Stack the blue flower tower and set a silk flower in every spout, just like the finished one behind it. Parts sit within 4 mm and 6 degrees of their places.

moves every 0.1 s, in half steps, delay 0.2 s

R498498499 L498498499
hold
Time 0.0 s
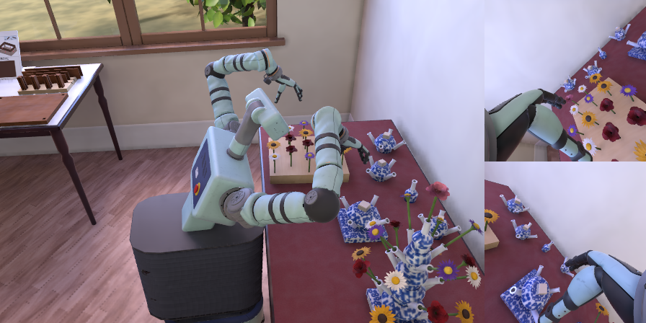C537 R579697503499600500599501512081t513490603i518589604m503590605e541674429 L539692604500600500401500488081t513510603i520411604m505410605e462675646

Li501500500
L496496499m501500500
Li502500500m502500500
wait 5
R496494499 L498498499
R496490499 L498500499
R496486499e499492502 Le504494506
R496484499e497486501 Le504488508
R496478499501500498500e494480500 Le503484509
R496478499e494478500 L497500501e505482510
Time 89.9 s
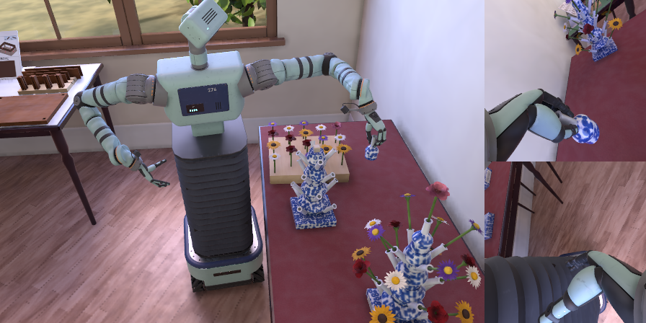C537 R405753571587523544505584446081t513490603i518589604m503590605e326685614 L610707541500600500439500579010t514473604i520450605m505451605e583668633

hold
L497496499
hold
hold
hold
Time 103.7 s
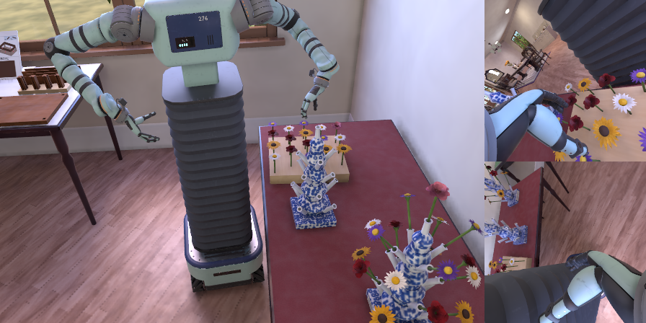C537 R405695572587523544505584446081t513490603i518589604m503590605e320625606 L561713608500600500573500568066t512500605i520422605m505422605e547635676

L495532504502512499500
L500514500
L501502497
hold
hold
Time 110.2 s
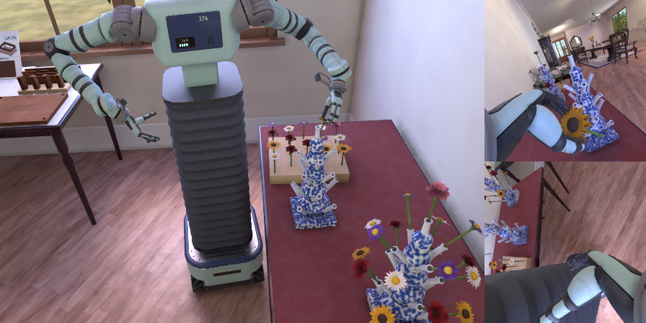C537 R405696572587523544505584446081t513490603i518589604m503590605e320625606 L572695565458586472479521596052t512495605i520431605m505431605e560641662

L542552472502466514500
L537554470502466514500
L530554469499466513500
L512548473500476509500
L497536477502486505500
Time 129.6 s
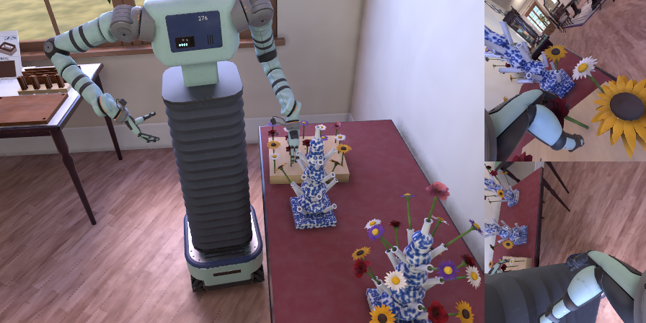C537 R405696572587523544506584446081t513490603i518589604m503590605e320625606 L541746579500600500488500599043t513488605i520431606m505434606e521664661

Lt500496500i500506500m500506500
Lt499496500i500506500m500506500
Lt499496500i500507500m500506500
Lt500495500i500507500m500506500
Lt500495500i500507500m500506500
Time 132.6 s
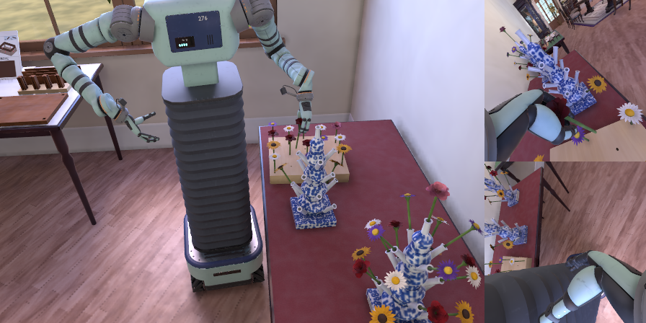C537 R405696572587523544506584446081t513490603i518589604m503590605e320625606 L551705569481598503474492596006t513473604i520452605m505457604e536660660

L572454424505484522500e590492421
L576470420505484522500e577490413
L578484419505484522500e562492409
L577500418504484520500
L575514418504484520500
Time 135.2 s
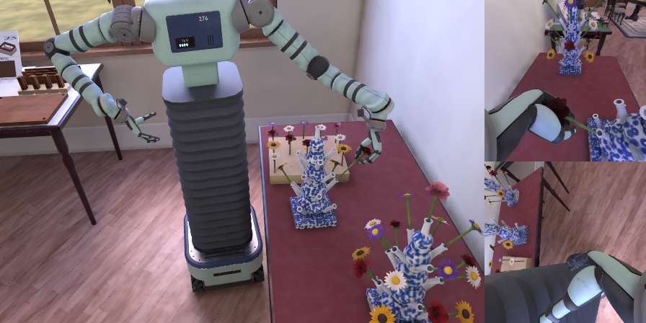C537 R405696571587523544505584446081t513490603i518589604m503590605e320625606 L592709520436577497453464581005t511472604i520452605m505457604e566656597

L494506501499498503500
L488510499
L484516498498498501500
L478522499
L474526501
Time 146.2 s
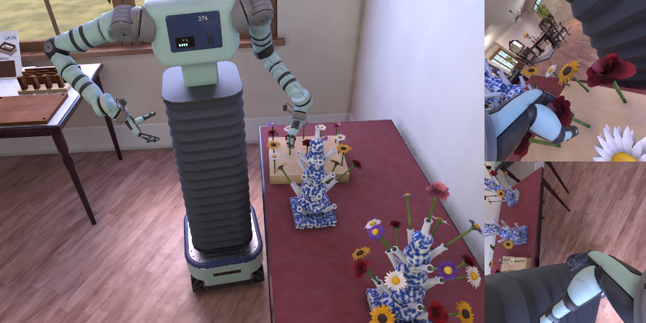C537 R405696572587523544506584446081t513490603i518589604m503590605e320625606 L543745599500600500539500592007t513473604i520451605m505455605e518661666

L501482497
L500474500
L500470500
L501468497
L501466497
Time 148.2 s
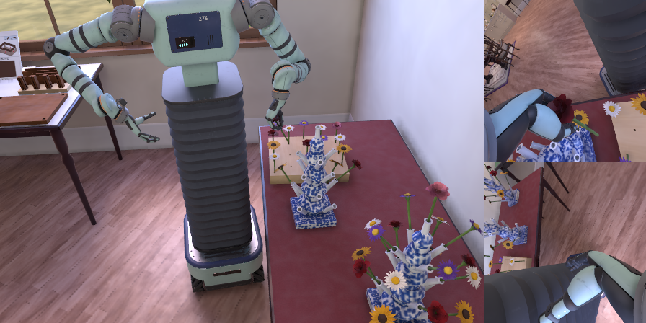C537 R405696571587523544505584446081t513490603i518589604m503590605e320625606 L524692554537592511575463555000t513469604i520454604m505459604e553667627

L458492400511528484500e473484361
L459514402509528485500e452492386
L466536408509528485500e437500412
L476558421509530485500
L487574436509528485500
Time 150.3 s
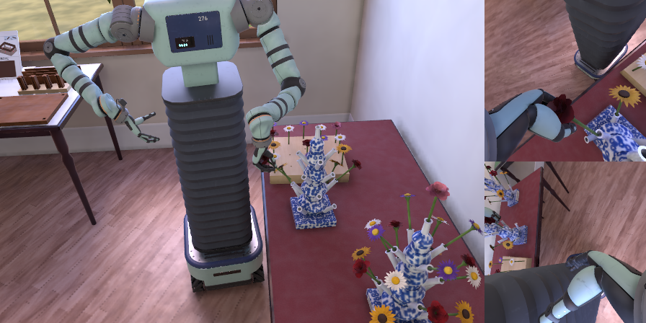C537 R405696571587523544506584446081t513490603i518589604m503590605e320625606 L516708514564577503576436511000t513469604i520454604m505459604e540664576

L518516501501498508500
L524522500
L527526501501500502500
L525526502
L523524503
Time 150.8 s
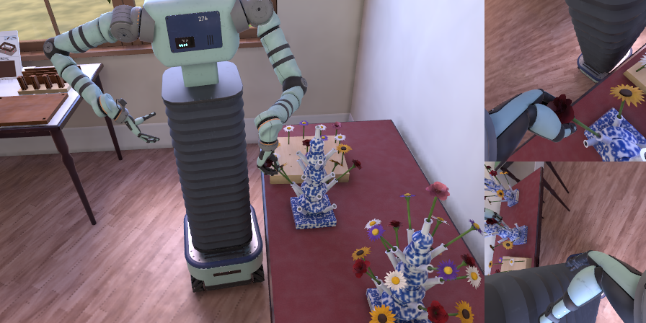C537 R405696571587523544506584446081t513490603i518589604m503590605e320625606 L520713514558581505581442511000t513469604i520454604m505459604e542664578

L516516502
L512508501
L507504501
hold
hold
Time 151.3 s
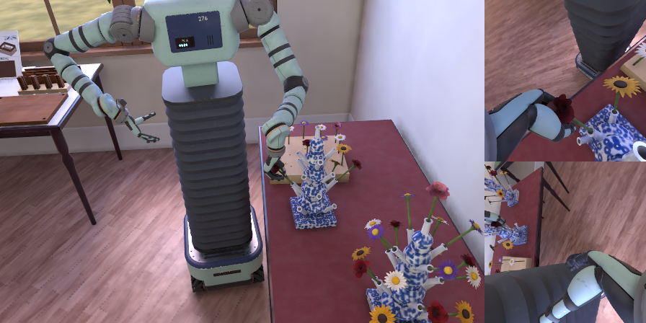C537 R405696571587523544506584446081t513490603i518589604m503590605e320625606 L524719514558582505581442511000t513469604i520454604m505459604e543664579

hold
Lt500499500i500501500
Lt500501500i500501500
Li500499500m500499500
Lt500502500i500498500m500498500
Lt500502500i500497500m500497500
Lt500503500i500497500m500496500
Lt500510500i501490500m500486501
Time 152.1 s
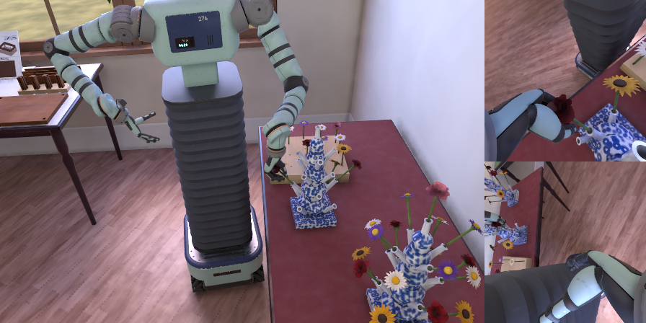C537 R405696571587523544506584446081t513490603i518589604m503590605e320625606 L525719514558582505581442511004t513471604i520452605m505457604e543665579

Lt500514500i500485500m500481501
Lt500518501i500481501m500478502
Lt500519501i499481501m500480501
Lt500516500i500485500m500483500
Lt500509500
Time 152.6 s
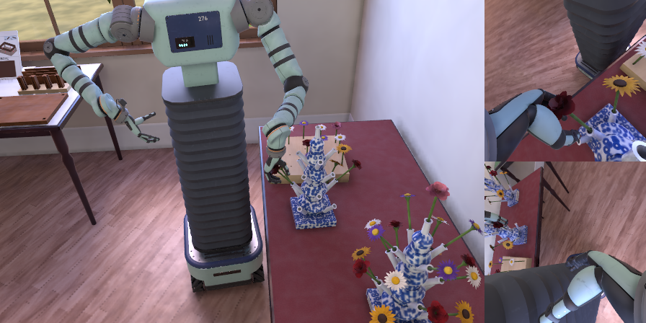C537 R405696571587523544506584446081t513490603i518589604m503590605e320625606 L525719514558582505581442511039t512487604i520435605m505436605e543665579

hold
hold
hold
hold
L492488501t500501500i500499500m500499500
L483476501
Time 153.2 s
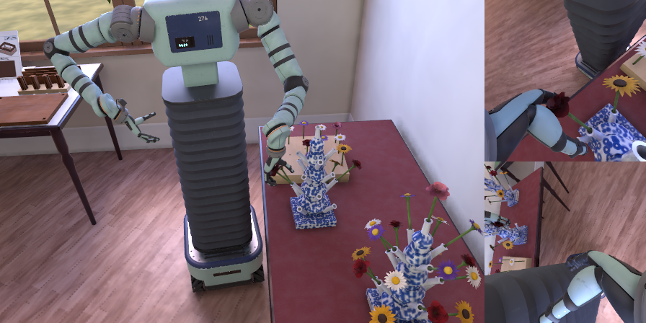C537 R405696571587523544506584446081t513490603i518589604m503590605e320625606 L525719514558582505581442511063t512499605i520423605m505423605e543665579

L474466501
L468458501e487502490
L463452501
L464448503500498500500
L480442520497490503500
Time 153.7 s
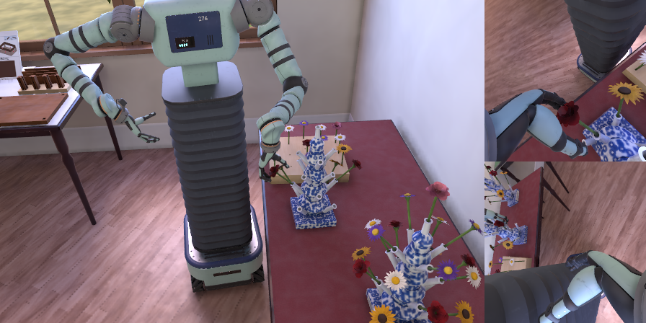C537 R405696571587523544506584446081t513490603i518589604m503590605e320625606 L518711514558582505581442511065t512500605i520422605m506422605e541664577

L503438542494480507500
L536450561492474508500
L563466573491472509500e558504581
L578476577491472510500e557504599
L582482577493472510500e553496605
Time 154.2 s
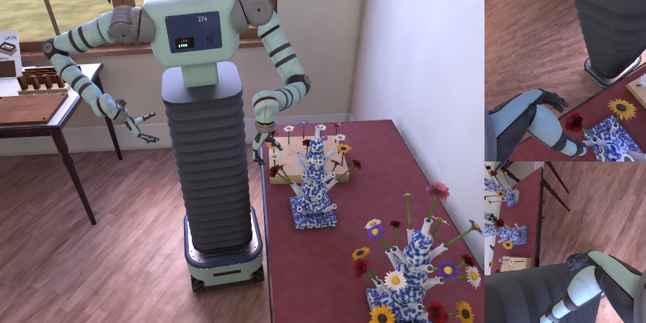C537 R405696571587522544506584446081t513490603i518589604m503590605e320625606 L518697523553585508581447526065t512500605i520422605m506422605e550665588

L582486575493470510500e546492609
L581488574492470508500e537488613
L581490574492472508500e524486614
L583490573491472509500e514482614
L583490573491472509500e501480611
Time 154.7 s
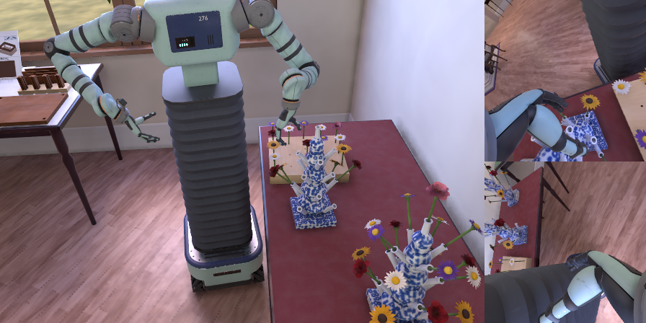C537 R405696571587523544506584446081t513490603i518589604m503590605e320625606 L539693545541590513575458552065t512500605i520422605m506422605e560663618

L582490571492472508500e491480603
L571492561494476507500e485484583
L553494546495482504500e483488560
L532496527496490502500
L516496511500494500500
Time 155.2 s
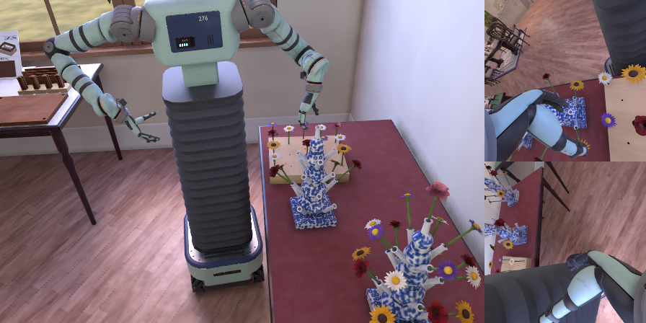C537 R405696572587523544506584446081t513490603i518589604m503590605e320625606 L558691563530594514563469572065t512500605i520422605m506422605e557658643

hold
hold
hold
hold
hold
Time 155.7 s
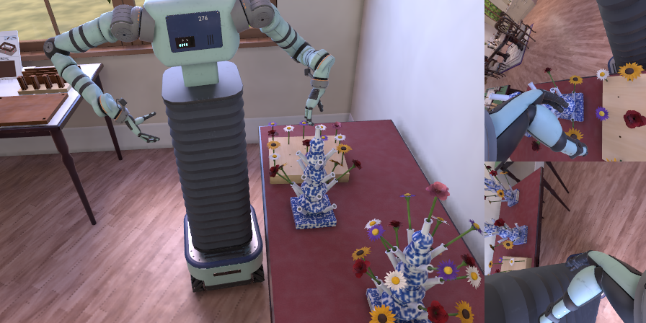C537 R405696571587523544506584446081t513490603i518589604m503590605e320625606 L561690566529595515560470574065t512500605i520422605m506422605e556658645

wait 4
B501499501
L499498498 B505495505
B510489510
L497498493 B515483515
B520477520
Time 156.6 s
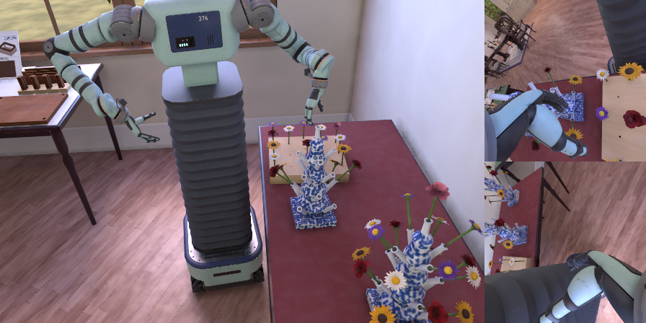C537 R405695570586523545506584446081t513490603i518589604m503590605e318625601 L561691566528595515559471575065t512500605i520422605m506422605e554658644

B525472525
B529467530
B533463534
B537460537
B541457540
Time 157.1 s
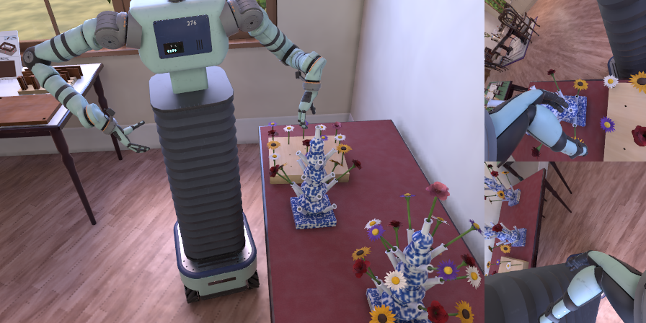C537 R396695550582523553511584447081t513490603i518589604m503590605e306625571 L551691561527595518552470580065t512500605i520422605m506422605e536658637

B544453543
B545451545
B547450546
B548449547
B548448547
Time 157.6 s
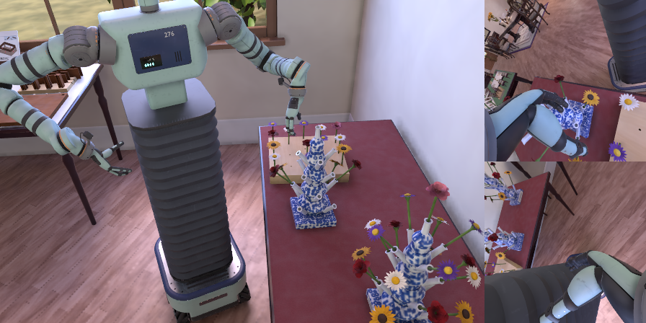C537 R385696514572523565519584449081t513490603i518589604m503590605e293625519 L537691550524595522538470587065t512500605i520422605m506422605e509658622

B548449547
B547450547
B545451545
B543454542
B541457540
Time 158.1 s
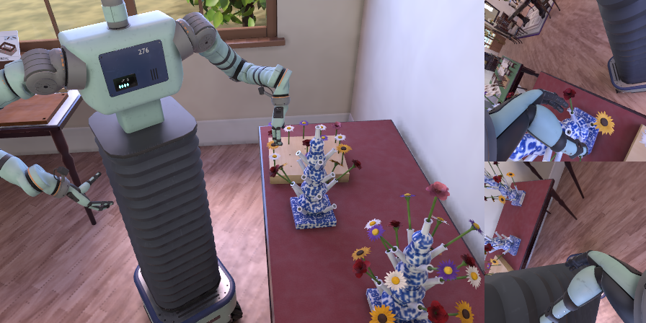C537 R380696472559523577528584454081t513490603i518589604m503590605e289625462 L523690535520595526522470593065t512500605i520422605m506422605e483658602

L504500502 B537460537
B533464533
B529468529
B524473524
B519478520
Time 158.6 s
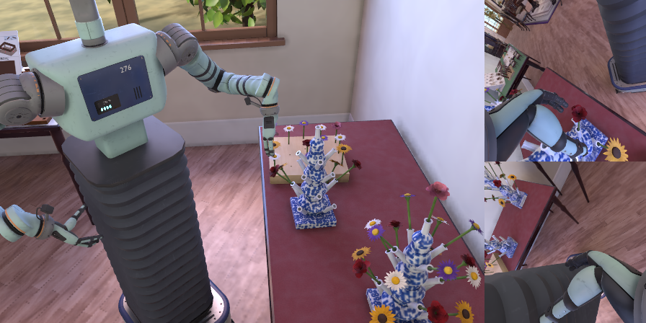C537 R382696439548522585535584458081t513490603i518589604m503590605e293625418 L514690521516595529509470595065t512500605i520422605m506422605e466658583

B515484515
B510490509
B504495504
hold
hold
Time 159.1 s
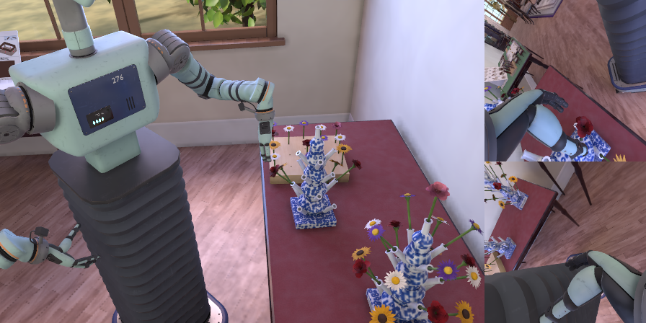C537 R384696426543522588537584461081t513490603i518589604m503590605e295625403 L512690515514594530503470595065t512500605i520422605m506422605e461658576

hold
hold
hold
L507504522498494501500
L512510554494486501500
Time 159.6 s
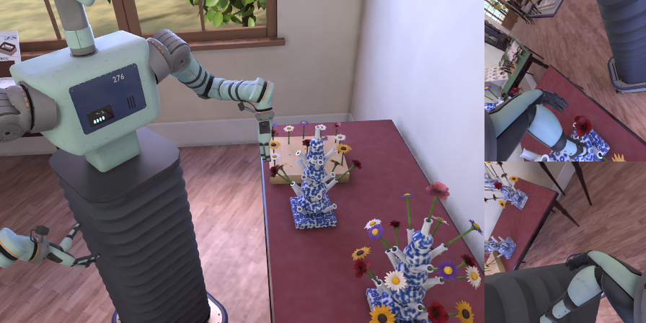C537 R384695427543523588537584460081t513490603i518589604m503590605e295625402 L511691516514595529503470595065t512500605i520422605m506422605e460658576

L514516579490480500500e437502516
L516520596487476501500e433502513
L519522605489474502500e442498511
L520524605489474502500e453498507
L521524602489474502500e465498502
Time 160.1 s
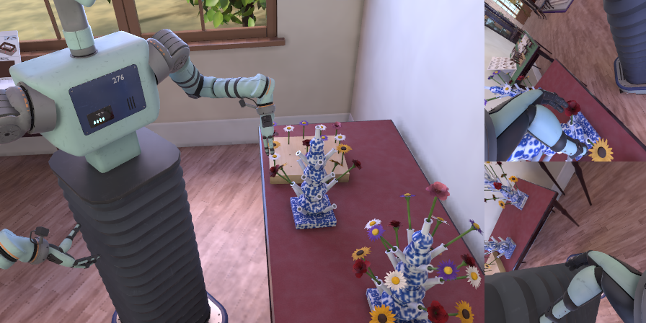C537 R384696426543523588537584460081t513490603i518589604m503590605e295625402 L514695535509597523487479597065t512500605i520422605m506422605e445657580

L520524599489474502500e475500500
L520526599489474502500
L519530601489474502500
L521530602489472502500
L520534599490472500500
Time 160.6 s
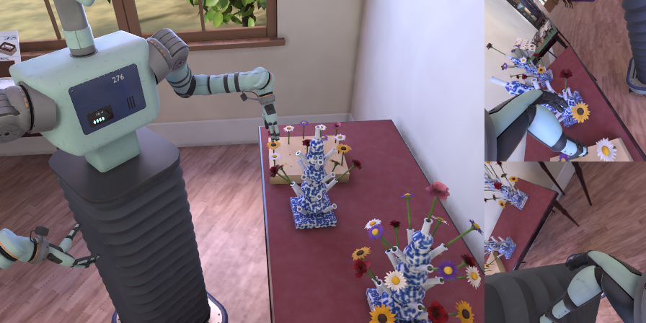C537 R384696426543523588537584460081t513490603i518589604m503590605e295625402 L518703563503599512464490593065t512500605i520422605m506422605e440657580

L519544593490474500500
L518552582491476502500
L512550552493482503500
L507546522498488501500e523516479
L503528505500494500500
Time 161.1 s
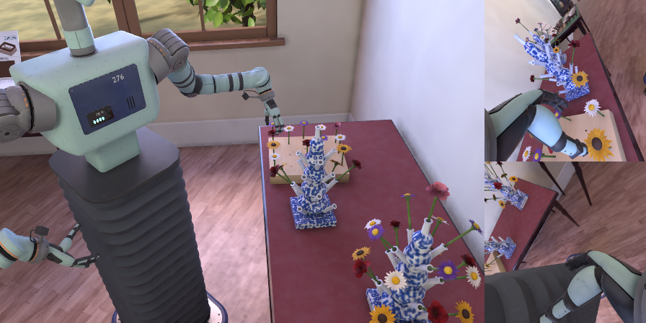C537 R384695426543523588537584460081t513490603i518589604m503590605e295625402 L522713587500600502445499583065t512500605i520422605m506422605e446657580

L502510499
hold
hold
hold
hold
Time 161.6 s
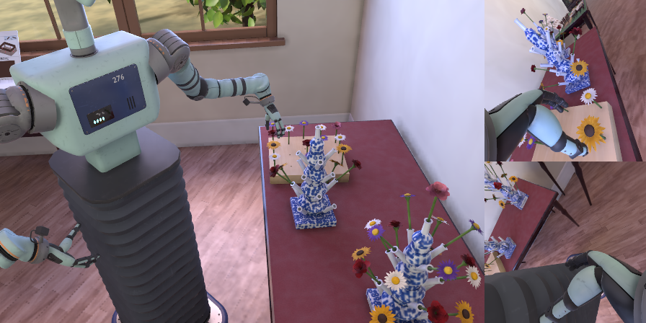C537 R384696426543523588537584460081t513490603i518589604m503590605e295625402 L522720590500600500440500580065t512500605i520422605m506422605e450659577

hold
hold
L501498496
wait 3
L500518498
L500540498
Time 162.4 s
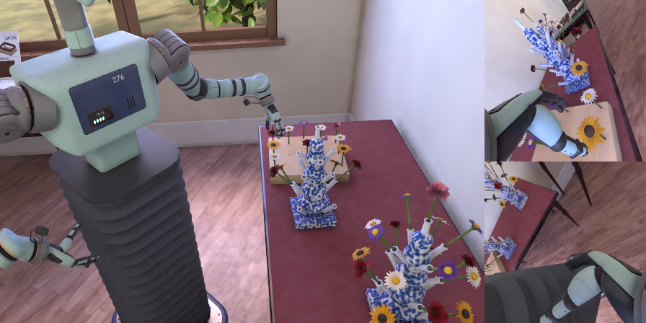C537 R384696426543523588537584460081t513490603i518589604m503590605e295625402 L522721590500600500440500580065t512500605i520422605m506422605e450659577

L502548499
L502546499502500499500
L502538499
L500526498
L500514498
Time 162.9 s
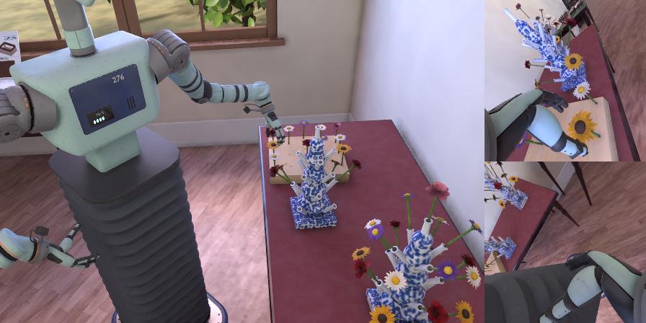C537 R384696426543523588537584460081t513490603i518589604m503590605e295625402 L523732590500600500440500580065t512500605i520422605m506422605e456661573

L500506498
hold
hold
hold
Lt500496500i500506500m500505500
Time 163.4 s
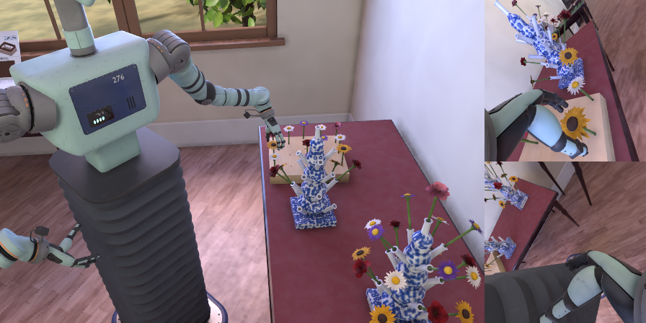C537 R384696426543523588537584460081t513490603i518589604m503590605e295625402 L523735590500600500440500580065t512500605i520422605m506422605e457662572

hold
Li500506500m500505500
Lt500496500i500506500m500505500
Lt500496500i500506500m500505500
Lt500501500i500501500m500505500
Lm500505500
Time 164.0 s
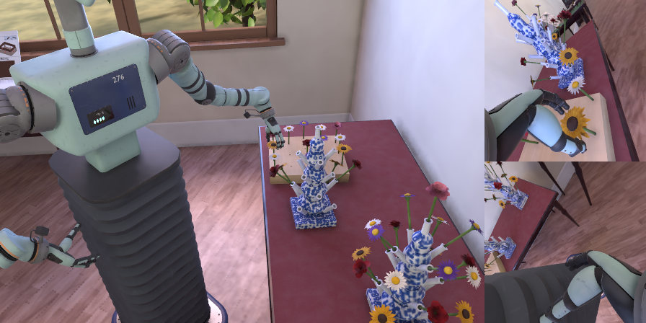C537 R384696426543523588537584460081t513490603i518589604m503590605e295625402 L523735590500600500440500580055t512496605i521429605m505429605e457662572

Lt501496500i499502500m500501500
Lt501489500i499505500m500502500
Lt501483499i499508500m500504499
L500494498m500505499
L500486498i499509499m500507499
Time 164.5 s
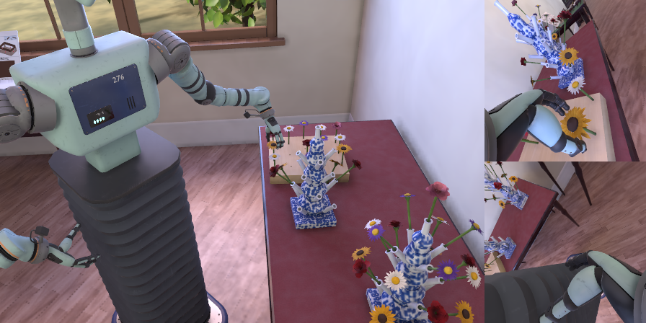C537 R384696426543523588537584460081t513490603i518589604m503590605e295625402 L523735590500600500440500580053t513495605i520430605m505430605e457662572

L500478498t500486499
L500472498
L500468498
L500468498
L500462498
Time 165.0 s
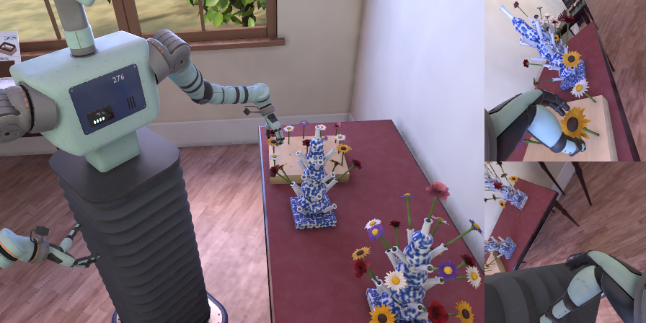C537 R384696426543523588537584460081t513490603i518589604m503590605e295625402 L523730590500600501440500580052t512495604i520431605m505431605e455661574

L500450498
L491440488502504500500
L470438468509512498500
L453446446513520497500e425500505
L441462427513524497500e422504492
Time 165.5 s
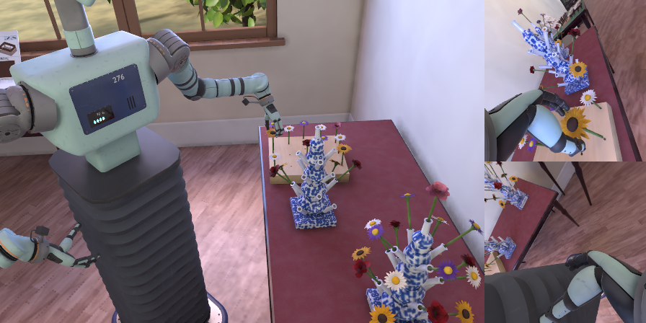C537 R384696427543523588537584460081t513490603i518589604m503590605e295625402 L520716587501600504443497582052t512495604i520431605m505431605e443659578

L438476414515524497500e425504487
L441482408515524497500e432506482
L448488406515524497500e444508477
L453492403515524497500e455510473
L460492400515524497500e469502484
